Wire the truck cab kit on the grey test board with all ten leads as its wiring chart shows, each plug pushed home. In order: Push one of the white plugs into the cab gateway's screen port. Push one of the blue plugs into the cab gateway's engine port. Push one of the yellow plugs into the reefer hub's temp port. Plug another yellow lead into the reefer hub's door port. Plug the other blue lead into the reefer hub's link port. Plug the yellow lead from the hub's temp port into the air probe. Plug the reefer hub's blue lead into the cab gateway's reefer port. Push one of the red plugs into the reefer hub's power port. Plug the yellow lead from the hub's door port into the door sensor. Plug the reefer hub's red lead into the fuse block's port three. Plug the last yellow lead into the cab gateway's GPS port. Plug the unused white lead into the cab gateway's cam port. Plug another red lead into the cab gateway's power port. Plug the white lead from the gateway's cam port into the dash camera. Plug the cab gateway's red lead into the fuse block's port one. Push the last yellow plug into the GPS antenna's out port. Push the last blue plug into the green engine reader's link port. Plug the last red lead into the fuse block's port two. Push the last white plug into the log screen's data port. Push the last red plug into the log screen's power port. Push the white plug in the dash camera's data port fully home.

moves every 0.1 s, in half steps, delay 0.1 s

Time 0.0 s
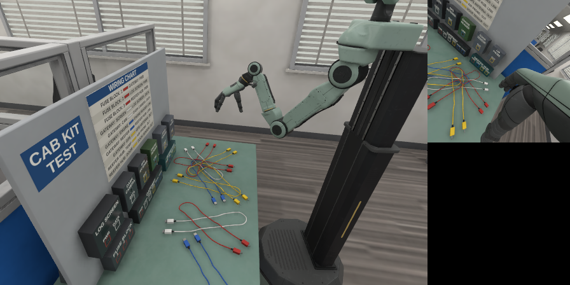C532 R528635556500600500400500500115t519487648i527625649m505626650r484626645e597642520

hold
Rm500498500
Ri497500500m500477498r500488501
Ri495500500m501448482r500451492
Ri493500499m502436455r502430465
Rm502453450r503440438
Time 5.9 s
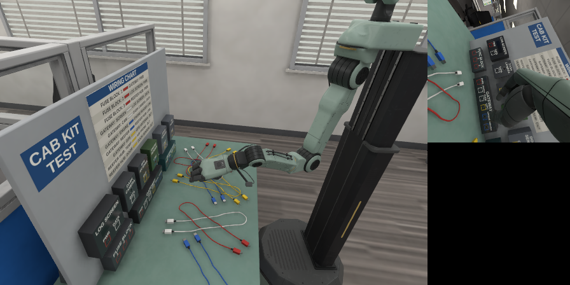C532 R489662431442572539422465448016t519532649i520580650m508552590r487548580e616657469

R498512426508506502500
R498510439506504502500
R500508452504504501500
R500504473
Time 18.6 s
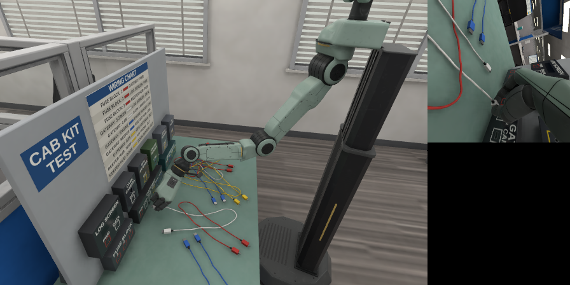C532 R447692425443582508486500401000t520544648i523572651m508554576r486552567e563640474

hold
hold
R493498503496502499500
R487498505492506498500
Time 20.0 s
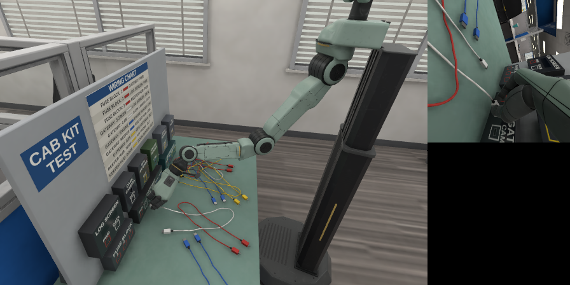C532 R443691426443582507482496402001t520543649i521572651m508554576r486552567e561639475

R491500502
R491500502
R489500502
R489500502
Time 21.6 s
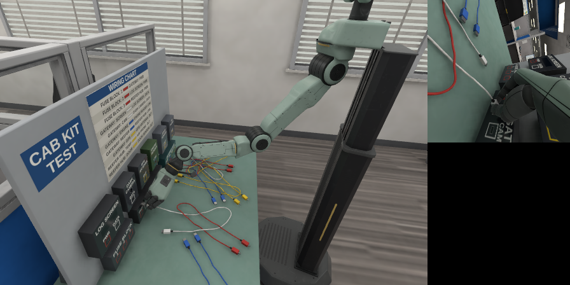C532 R440691426443582506486497401000t522544648i521572651m508554576r486552567e556635474

R482504508500486502500
R478504505
R480502506
R483504504
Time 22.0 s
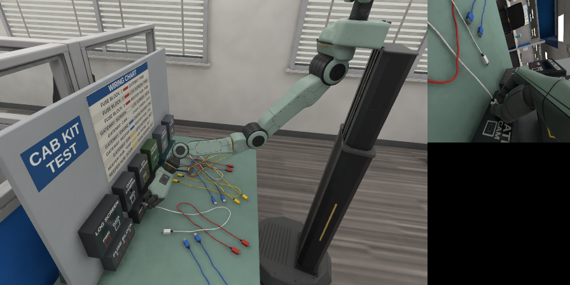C532 R438691427442581500495497400000t523545648i521572651m508554576r486552567e551631475

hold
R482504506
hold
R485504505
R494502501502510500500
R505500497502518500500
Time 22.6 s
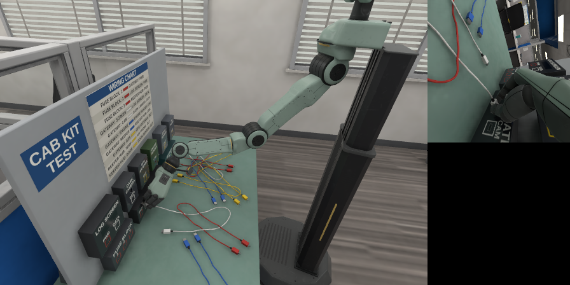C532 R438691427442582500496497400000t523545648i521572651m508554576r486552567e551631476

R505500497
R502500498500504502500
R502498500t503533485i507464483
Rt503532486
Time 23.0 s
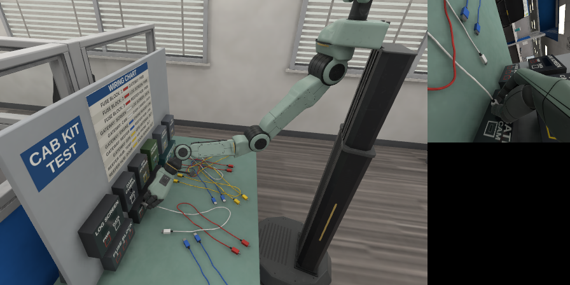C532 R439691426442581505488497401000t521544648i521572651m508554576r486552567e555634475

Rt504533485
Ri507465484
Rt503526489i505472488m500501499r500500499
Rt503519493i504479492m500501498
Rt502515495i502483494m500500499
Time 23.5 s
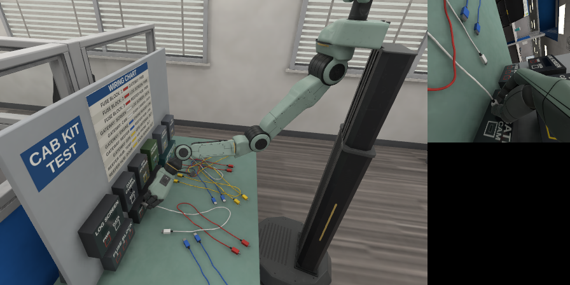C532 R439691426442581505487497401000t521544648i522572651m508554575r486552567e555634475

Rt500505499i498493498m500499501
Rt499500500i499500500r500500501
Ri499500500
Rt500500499i499501499
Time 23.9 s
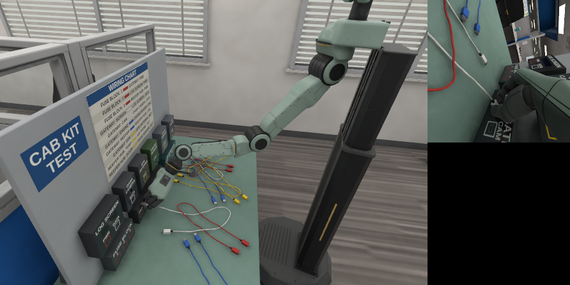C532 R439691426442581505487497401002t521542649i522573651m508554575r486552566e555634475

Ri499500499
Rt500498499i499502499
Rt500493500i499506500m500499503r500498503
Rt499489500i499508499m500499505r501497507
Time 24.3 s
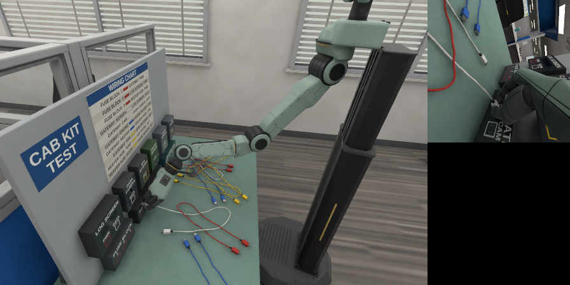C532 R439691426442581505487497401004t521541648i521575650m508554576r486552567e555634475

Rt499493501i499504500m500497507r501497508
Rm500499508r500498508
Ri500499500m500501505
R502498500t500501500i500498500m500501505r500500503
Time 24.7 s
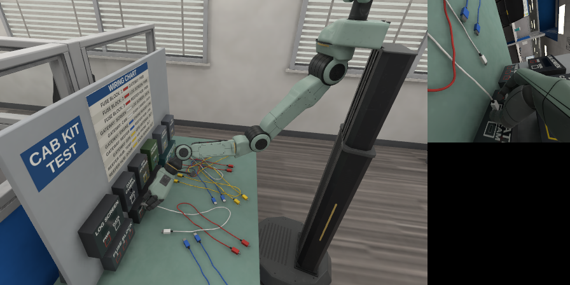C532 R439691426442581505487497401015t520532649i520581650m508551583r487549576e555634475

R508484500r500500502
R517466498m499500503
R532454495m499500502r500500501
R542454495
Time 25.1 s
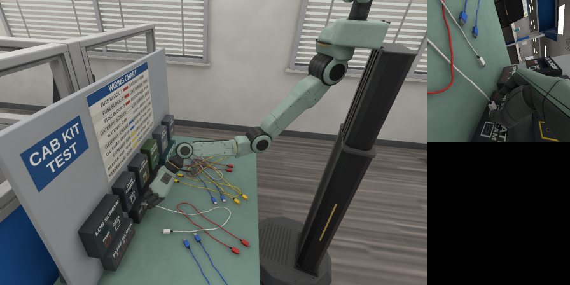C532 R441687426442581505488497401014t520532649i520580650m508552588r486548579e557636475

R540458494
R534466495
R519482496m500501501
hold
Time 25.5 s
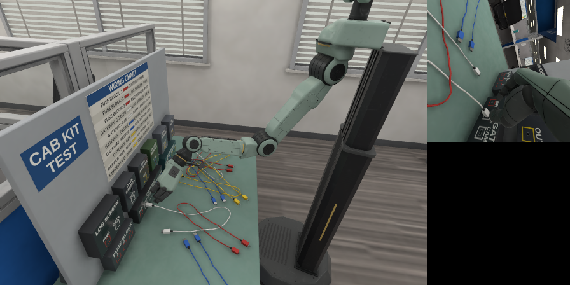C532 R450678425441581505487497401014t520533649i520580650m508552589r486548580e565642475

hold
hold
hold
hold
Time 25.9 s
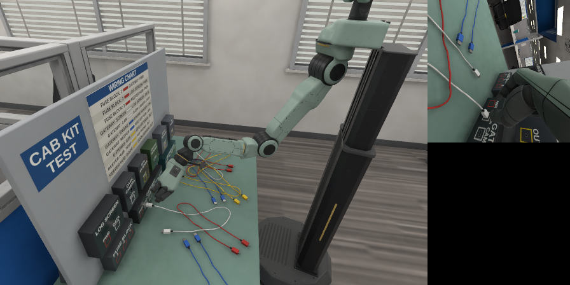C532 R450677425442581505487497401014t520533649i520580650m508553590r486548580e565642475

R542500493t500499500i500501500
R583500485500502500500
R586500474500514498500
R568500460501526496500
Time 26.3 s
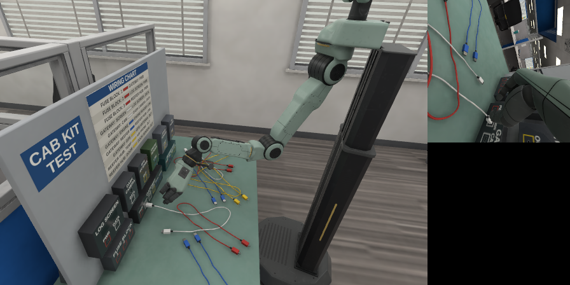C532 R461678423442581506485497401016t520532649i520581650m508553590r486548580e573646476

R551504454503532497500
R539504453503534497500
R537502453502534498500
R537502455502534498500
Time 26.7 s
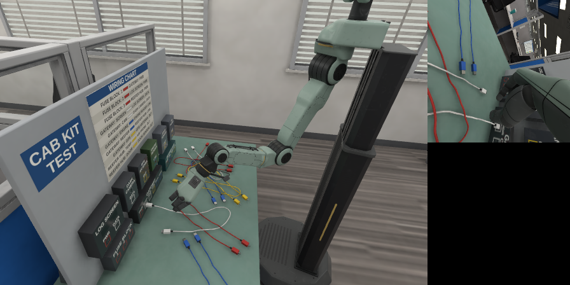C532 R472678413448583521461499408016t519532649i520581650m508553590r486548580e583650471

R538502455502534498500
R537502453502534500500
R537504453500534500500
R536504457500534500500
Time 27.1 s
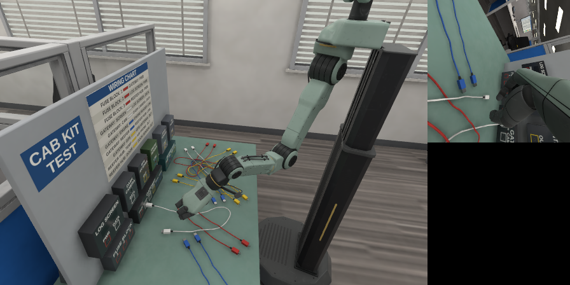C532 R481679404456583535438500421016t519532649i520581650m508553590r486548580e586650464

R536504459502534500500
R536502459502534500500
R532506464502530500500
R525512469500524502500
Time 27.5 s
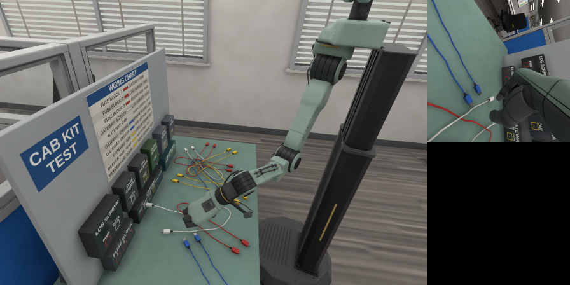C532 R489679396465582545422501438016t520532649i520581650m508553590r486548580e587647454

R516528481500514502500
R508536493500506500500
R502526498
hold
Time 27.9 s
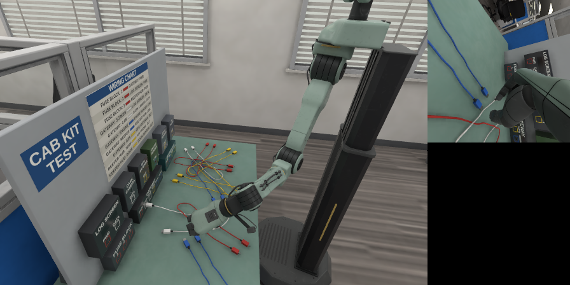C532 R493686392470582549414500448016t520532649i520581650m508553590r486548580e587645449

R502500500500500500500
hold
hold
hold
hold
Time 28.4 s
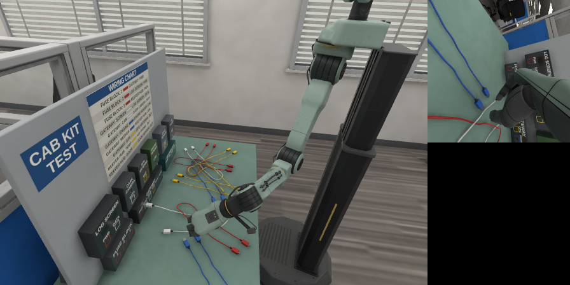C532 R493686392470582549414500448016t519532649i520581650m508553590r486548580e587645449

R500530500500498500500
R502556498500496500500
R502558498
R500548498
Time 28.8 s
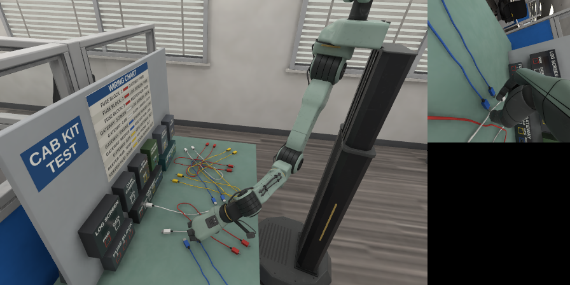C532 R493694391470582549415500447016t519532649i520581650m508553590r486548580e588645450

R500536500
R500524500
hold
R502506502
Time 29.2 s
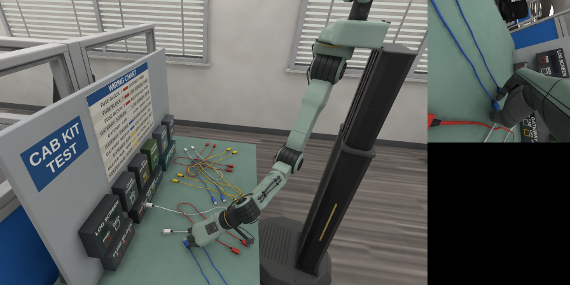C532 R493700391469582549415500447016t519531649i520580650m508553590r486548580e588645450

hold
hold
Rt500504500i500496500
Rt501506500i501494500
hold
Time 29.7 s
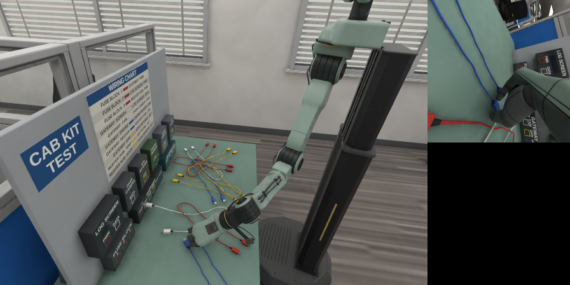C532 R493700391469582548415499447014t519533649i520580651m508553590r486548580e588645450

Rt500505500i501492500
Rt500505500i501492499
Rt500505500i501491499
Rt500505500i501490499
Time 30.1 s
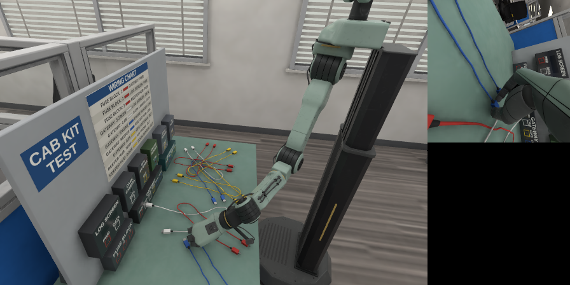C532 R493700391468582548415499447005t520540649i521576651m508553590r486548580e588645450

Rt500505500
Rt501507498i502490497m500500499
Rt502521492i504476490m500500496r500500497
Rt504533484i507464482r500500496
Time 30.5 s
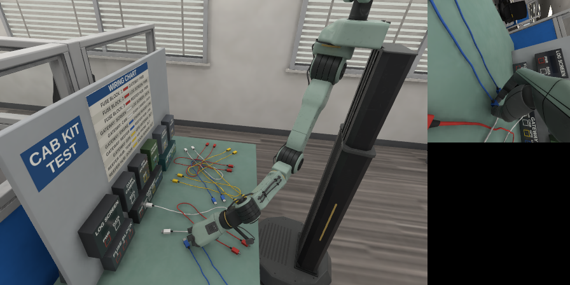C532 R493700391468582548415499447001t520542649i521573651m508553589r486548580e588645450

Rt505537482i508461480m500500496
Ri508461480m500500496r500500497
Rr500500497
Rm500500496r500500497
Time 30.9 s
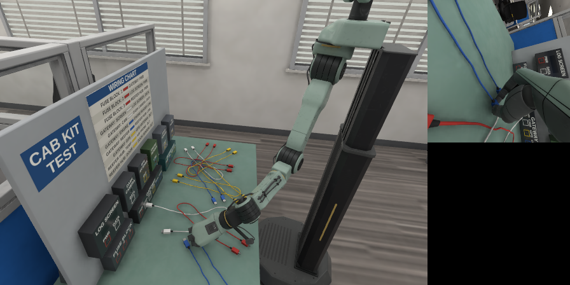C532 R493700391468582548415499447000t519544648i521572651m508553584r486548575e588645450

Rm500500496r500501497
Rr500501497
R503498503m500500497r500501497
R503480503m500500497r500501497
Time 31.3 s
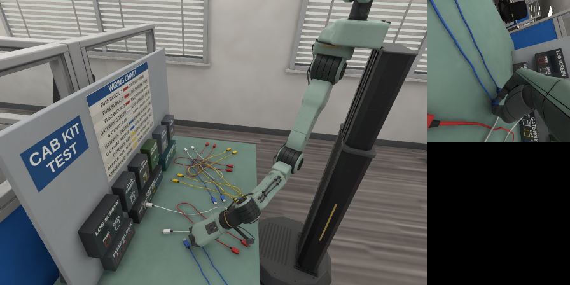C532 R493700391469582548415499447000t519544648i521572651m508553580r486549571e588645450

R495458511500496498500t505533485i507463482m500500497r500501497
R488446528500488498500t504526489i506470487m500500497r500501497
R481448551500482498500t503519493i504477491m500501497r500501498
R474456574500474498500t503522492i505474490r500502499
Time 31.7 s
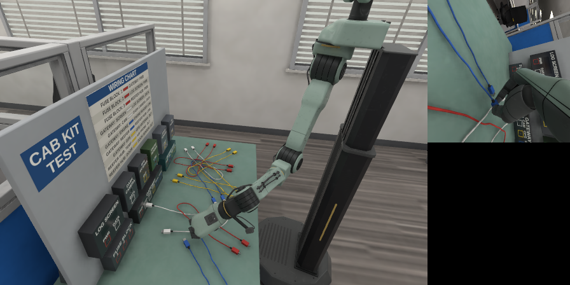C532 R491691395467582546419500441000t519544648i521572651m508553576r486551567e589647453

R469466587500468498500t504526490i506471488
R467474593500466498500t504530487i505467485
R467482593500468500500t505534485i506465483m500500501
R467488595500468500500t506537483i508462481
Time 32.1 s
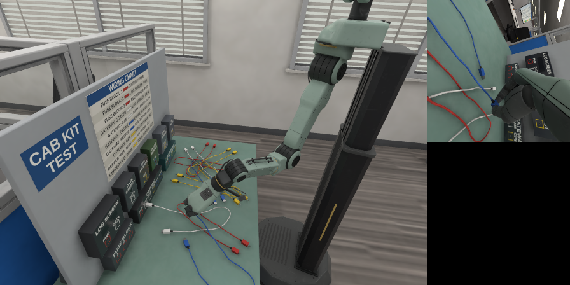C532 R484684414457583537436501423001t519543648i521571651m508554575r486552567e591652468

R467494595500466500500
R466496597500466500500r500499501
R468496597500466500500
R467496595500466500500
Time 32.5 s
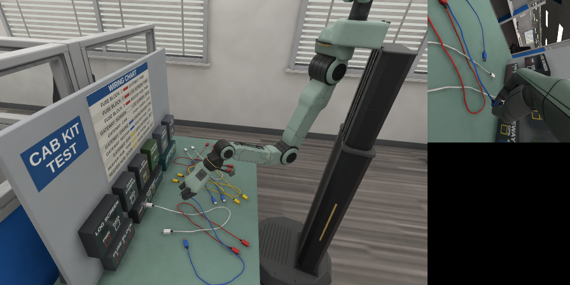C532 R477682435449583524458501409000t519543648i521571651m508554575r486552567e592655479

R465500595500466502500
R463504594500466502500
R457514576500474500500
R443530545500488500500
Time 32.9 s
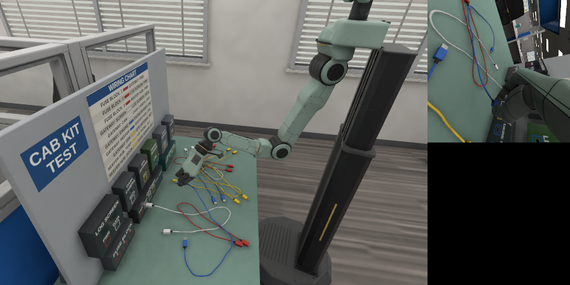C532 R468683455443582510483500402000t519543648i521571651m508554575r486551568e587653487

R438538519502496500500
R443532508
R454524504
R464516504
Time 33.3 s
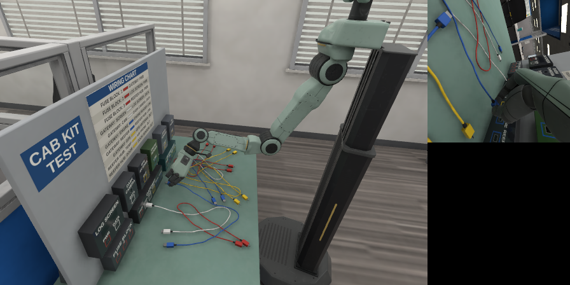C532 R455690460443582508487500401000t519543648i521571651m508554575r486551568e575648489

R477508503
R490502500
Rt507534485i507464483
Rt506527489i506471488m500500499r500501499
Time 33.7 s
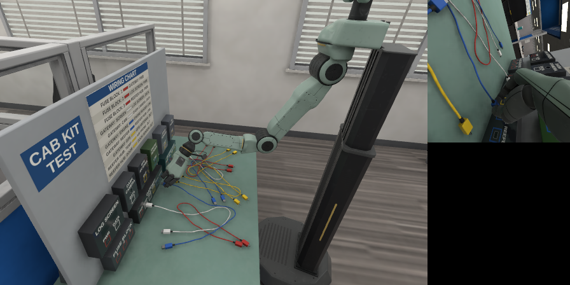C532 R451692461443582508486500401000t519543648i521571651m508554575r486551568e569646489

Rt505520493i504478492m500501498r500501498
Rt504517494i503481493m500500499r500501499
hold
Rm500499501r500500501
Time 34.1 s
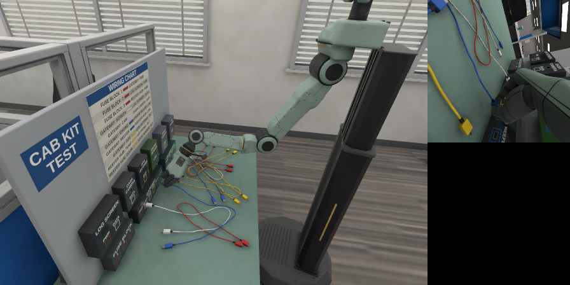C532 R451692461443582508486500401001t521543648i521572651m508555574r486552566e570646489

hold
R495498503494500499500
R486496507486498499500
R481496510486498499500
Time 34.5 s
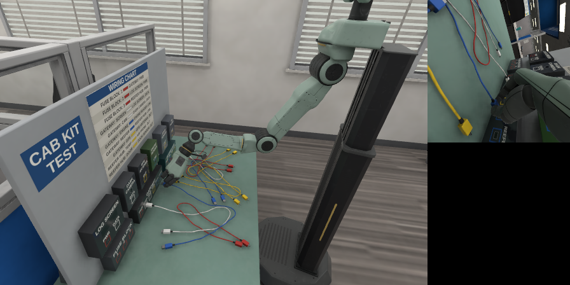C532 R450692461443582505486497401001t521543648i521572651m508554575r486552567e569646489

R484500507
R489500502498500500500
R490498500
R489500502
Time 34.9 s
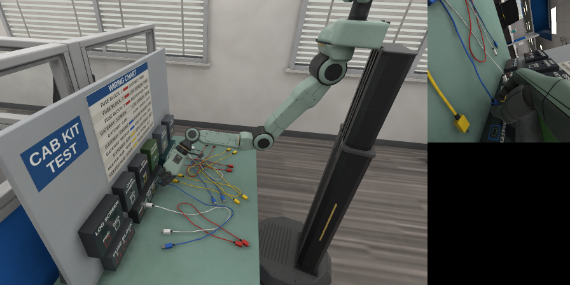C532 R447691462444583501487492401001t521543648i521572651m508554575r486552567e565643491

R489500502
R491500502
Rt502519493i504479492m500500501r500499500
Rt502523492i505475490
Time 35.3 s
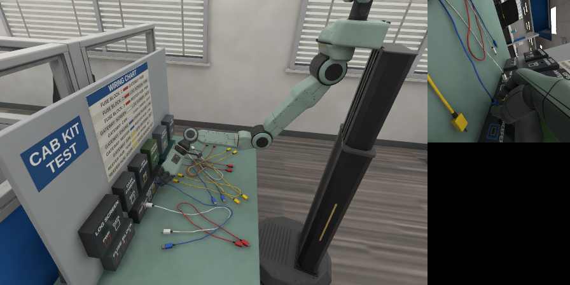C532 R446691462444583501487492401001t521543648i521572651m508554575r486552567e563642491

Rt502527490i505471488
Rt502530487i504468485
Rt503534485i503465482
Rt504537483i504461480
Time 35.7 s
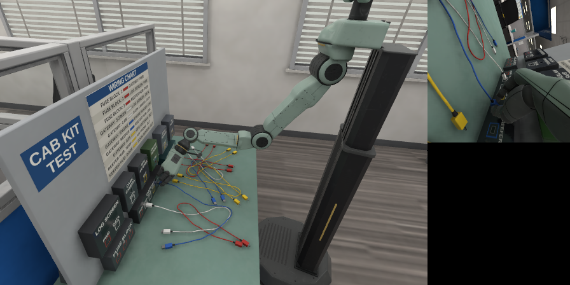C532 R445691462444583501487492401000t521543648i524571651m508554576r486552567e563642491

Rt505537483
Ri507462481
R496500501
R491502502500494500500
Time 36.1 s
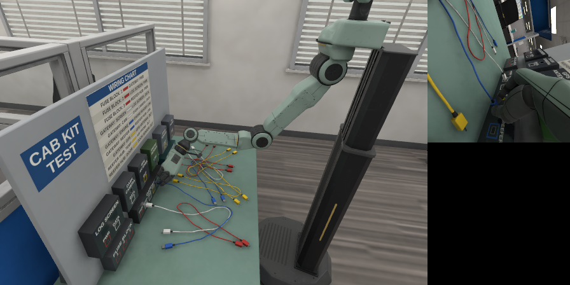C532 R445691462444583501487492401000t520543648i522571650m508554576r486552567e563642491

R487502505500488500500
R486502507500488500500
R484502507500492502500
R482504506500496502500
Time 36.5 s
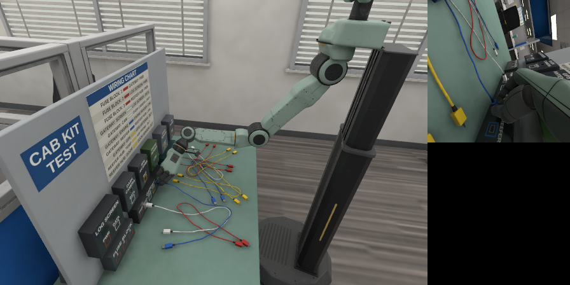C532 R444692462444583496495492400000t521543648i521571650m508554576r486552567e559639492

R478504507
R474504509
R474504509
hold
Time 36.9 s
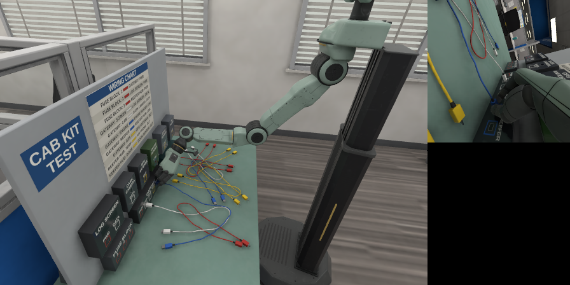C532 R443692463444583495496492400000t522544648i521572651m508554576r486552567e557637493

hold
R493502503502508502500
R504498499502514502500
R504498499500510500500
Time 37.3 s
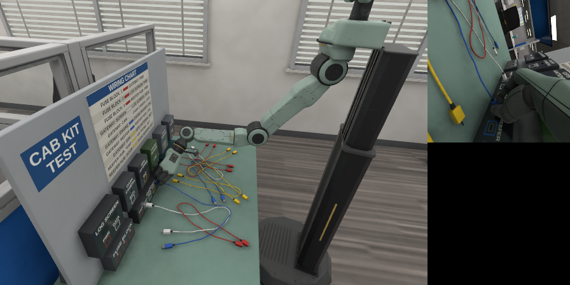C532 R443691463444583498493492401000t522544648i521572651m508554576r486552567e558638493

hold
R502498500
hold
hold
Rt502519493i504479492
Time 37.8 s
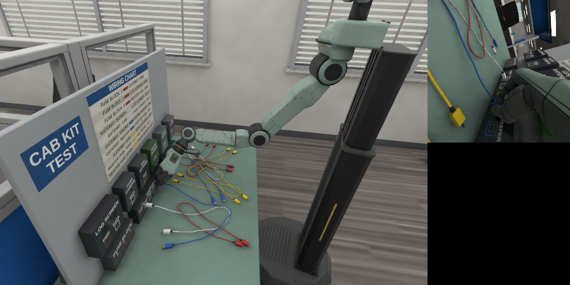C532 R443691462444583499490492401000t521544648i521572651m508554576r486552567e560640492

Rt500501500i500499500
Rt500499500i500501500
hold
Rt500500499i500500499
Rt500499499
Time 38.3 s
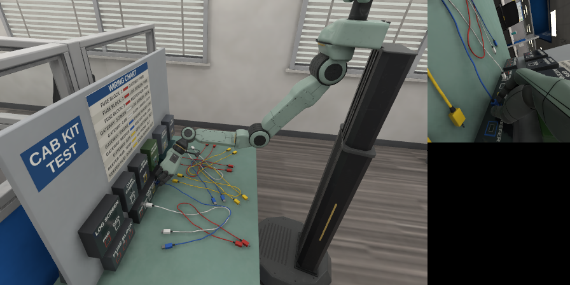C532 R444691463444583499490492401003t520542649i521575651m508554576r486552567e560640492

Rt500495499i499504499m500500501r500500501
Rt500491500i499507499m500501504r500498506
Rt499492501m500500506r500497508
Ri499503500m500498509r500497508
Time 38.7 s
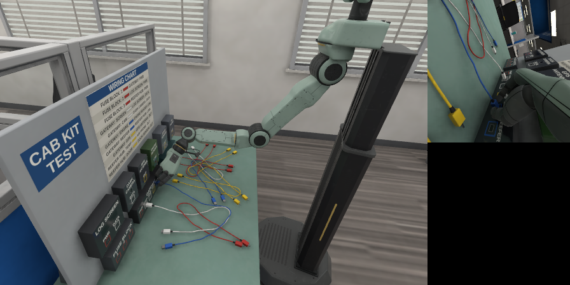C532 R444691462444583499490492401009t520537648i520578650m508554577r486551569e560640492

R504492499i500499500m500499505r500499506
R513476497r500500504
R526462495m500500503r500500503
R536452496m500500503
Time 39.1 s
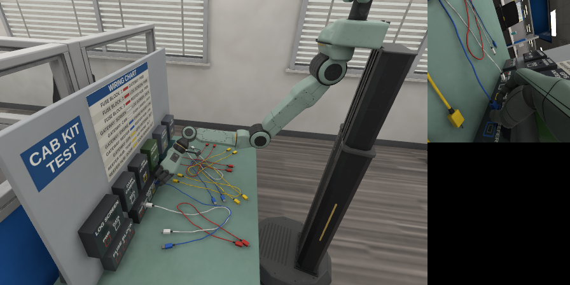C532 R445689462444583499490492401015t520532649i520581650m508553584r486548578e562641492

R542454495r500500501
R538462494m500500503
R526474495
R511490498
